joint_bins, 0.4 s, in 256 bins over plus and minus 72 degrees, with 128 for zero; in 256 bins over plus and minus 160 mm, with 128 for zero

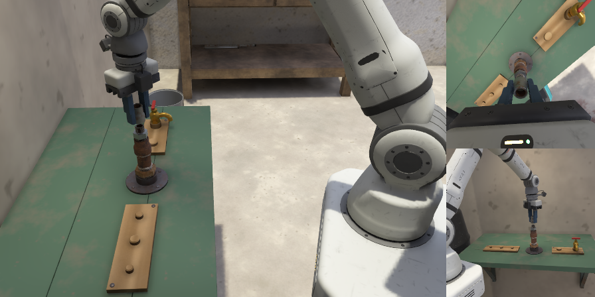R joints 10 31 97 0 52 -167, 607 -98 196, 0 0 -100, -39 -92 0, 29. Torso joints 524. Base. Camera 211 578 647, 22 -78 -58, -96 -28 1

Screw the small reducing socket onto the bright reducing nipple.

128 129 128 128 128 128 39 128 128 128 128
